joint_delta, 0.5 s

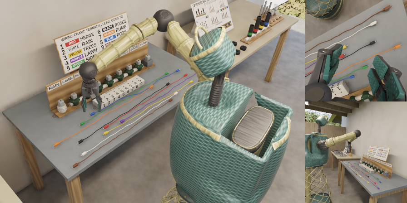R joints 115 17 69 104 112 73 -49, 651 103 257, -1 0 -100, 79 62 -1, 63. Torso joints 682. Base. Camera -266 944 1355, 41 -64 -65, -82 -58 5

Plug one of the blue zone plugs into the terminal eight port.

R473529438452474462627485 B500500500
